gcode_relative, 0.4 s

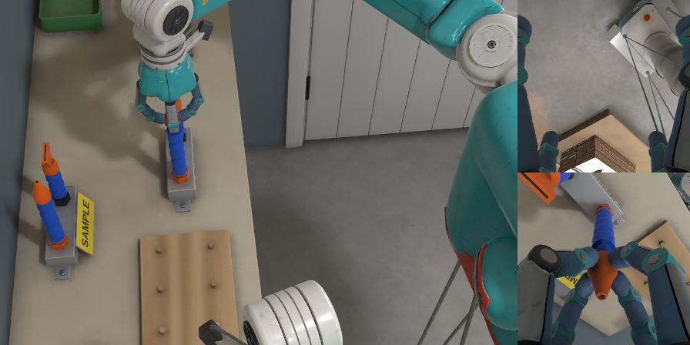R 448 -436 1037, 0 0 -100, 9 100 0, 16, tips 0 -15 122, 14 0 122, 0 15 122, -16 0 122. L 415 61 1107, 0 0 -100, 0 -100 0, 126, tips 0 73 123, 73 0 123, 0 -73 123, -73 0 123. Base. Camera 517 348 1965, -14 -57 -81, -97 25 0

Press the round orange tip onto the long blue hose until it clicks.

T1 G91 G1 X-0.6 Y0.6 Z-10.7 A0.0 B0.0 C0.0 S1.5
T1 M100 (index) -0.2 1.0 1.8
